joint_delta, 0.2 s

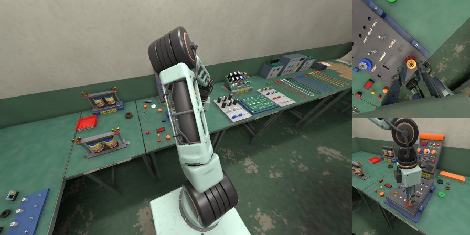R joints -5 40 -45 107 37 50 157, 444 -233 94, 0 1 -100, -59 -81 -1, 30. Torso joints 324. Base. Camera -5 105 681, 64 -26 -72, -37 -93 0

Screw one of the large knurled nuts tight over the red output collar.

R502501504497489500481510
